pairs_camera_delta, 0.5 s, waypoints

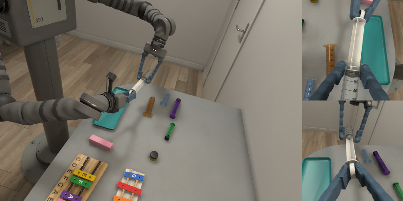R -85 -24 865, 42 -17 89, 91 9 -42, 8. L -33 -103 960, -38 91 20, -90 -41 17, 31. Camera 688, 17 -75 -64

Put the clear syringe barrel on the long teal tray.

R: position x=+10 y=-15 z=+24 rotation rx=+1.4 ry=-0.6 rz=-1.2 grip=-7 | L: position x=-6 y=+5 z=-7 rotation rx=-1.0 ry=+0.1 rz=+0.6 grip=-4
